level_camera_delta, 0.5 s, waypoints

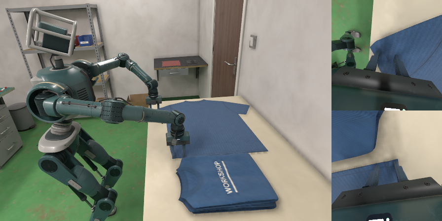R 28 652 819, 1 100 -1, -100 1 -5, 40. L -114 652 1312, 0 100 1, 100 0 4, 41. Base. Camera 1467, -2 44 90, 100 6 0

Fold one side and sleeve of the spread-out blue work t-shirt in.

R506502501500500501489 L507501501500501500488 B500500500
